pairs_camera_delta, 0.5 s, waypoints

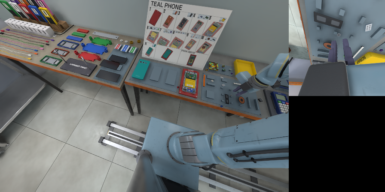R 499 -15 510, 0 46 89, -20 -87 45, 14. Base. Camera 1310, 0 -46 -89

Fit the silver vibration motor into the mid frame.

position x=+0 y=+11 z=+23 rotation rx=+0.0 ry=-0.3 rz=-0.4 | base forward=+0 left=+0 turn_left=+0.0
